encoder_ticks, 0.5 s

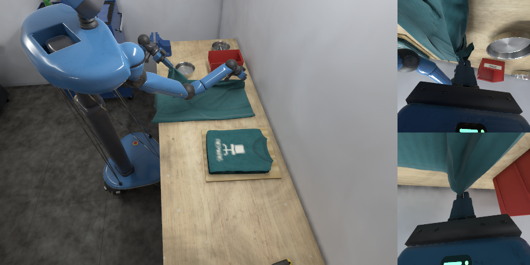R joints 13 44 67 4 -69 -5, 802 -367 957, 66 -9 -74, 14 99 0, 3. L joints -21 11 142 27 -111 -7, 432 -23 1042, 39 -61 -69, 77 63 -12, 2. Torso joints 615. Base. Camera -282 -1025 1991, 41 41 -81, 73 -68 3
2195,2552,2806,2092,1261,1992,3,1806,2176,3660,2354,789,1965,2,615,0,0,2048

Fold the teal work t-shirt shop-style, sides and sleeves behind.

2173,2551,2756,2096,1335,1981,4,1905,2172,3571,2383,781,1783,0,615,0,0,2048
